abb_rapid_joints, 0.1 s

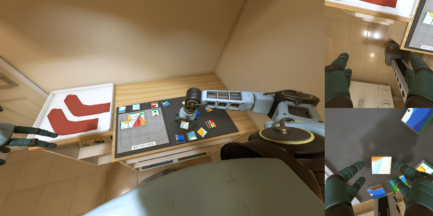R joints 40 70 -67 124 -117 79 0, 354 -263 56, 0 0 -100, -59 -80 0, 58, tips 19 -37 131, 19 37 131, -19 37 131, -19 -37 131. L joints 94 85 -79 126 -81 102 -48, 362 330 283, 0 0 -100, 0 -100 0, 112, tips 19 66 131, 19 -66 131, -19 -66 131, -19 66 131. Torso joints 762. Base. Camera 119 -27 632, 54 -21 -82, -37 -93 0
T_ROB_R: MoveAbsJ [40.4,70.1,-67.1,124.1,-117.1,78.8,-0.2], vmax, fine, tool0;
T_ROB_R: g_MoveTo 57.6;
T_ROB_R: Set_thumb [18.6,-36.8,131.2];
T_ROB_R: Set_index [18.6,37.0,131.4];
T_ROB_R: Set_middle [-18.6,36.9,131.2];
T_ROB_R: Set_ring [-18.6,-36.9,131.4];
T_ROB_L: MoveAbsJ [93.5,85.2,-79.1,126.0,-81.1,101.5,-48.3], vmax, fine, tool0;
T_ROB_L: g_MoveTo 111.7;
T_ROB_L: Set_thumb [18.6,66.1,131.0];
T_ROB_L: Set_index [18.6,-66.1,131.0];
T_ROB_L: Set_middle [-18.6,-66.1,131.0];
T_ROB_L: Set_ring [-18.6,66.1,131.0];
Set_torso [761.8];
Set_base [0.0,0.0,0.0];

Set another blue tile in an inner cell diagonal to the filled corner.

T_ROB_R: MoveAbsJ [39.3,70.8,-67.6,123.3,-117.8,77.3,-0.1], vmax, fine, tool0;
T_ROB_R: g_MoveTo 58.1;
T_ROB_R: Set_thumb [18.6,-36.6,131.3];
T_ROB_R: Set_index [18.6,36.7,131.6];
T_ROB_R: Set_middle [-18.6,37.1,131.3];
T_ROB_R: Set_ring [-18.6,-37.2,131.4];
T_ROB_L: MoveAbsJ [93.5,85.2,-79.1,126.0,-81.2,101.5,-48.2], vmax, fine, tool0;
